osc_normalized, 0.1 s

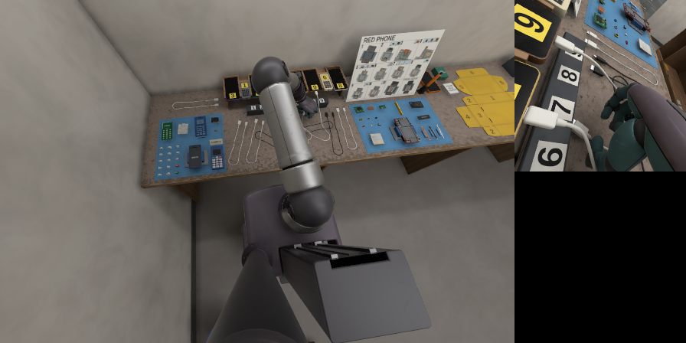R 594 -200 21, 0 0 -100, -31 -95 0, 15, tips 17 26 106, 17 68 108, 6 43 74, -10 40 66, -21 40 59. Base. Camera -1 146 793, 36 -5 -93, -13 -99 0

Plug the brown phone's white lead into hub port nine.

[0.016, 0.001, -0.028, 0.000, 0.000, 0.000, 0.68, 0.000, 0.000, 0.000, 0.000, 0.000, 0.000, 0.000, 0.000, 0.000, 0.000, 0.000, 0.000, 0.000, 0.000, 0.000, 0.000, 0.000, 0.000]
